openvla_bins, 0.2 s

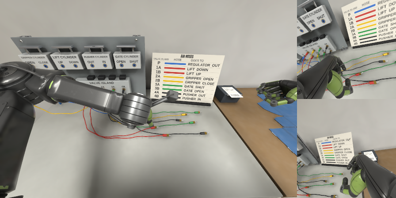R 429 -6 405, -77 39 51, 17 -65 75, 15, tips 17 25 106, 17 68 107, 6 43 74, -10 40 66, -21 39 59. L 4 87 455, 26 69 68, 30 62 -73, 15, tips 17 -26 106, 17 -68 108, 6 -43 74, -10 -40 66, -21 -39 59. Base. Camera 1344, 0 -76 -65

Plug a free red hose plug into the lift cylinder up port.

128 128 128 128 128 128 41 128 128 128 128 128 128 128 128 128 128 128 128 128 128 128 158 152 140 128 141 142 40 128 128 128 128 128 128 128 128 128 128 128 128 128 128 128 128 128 128
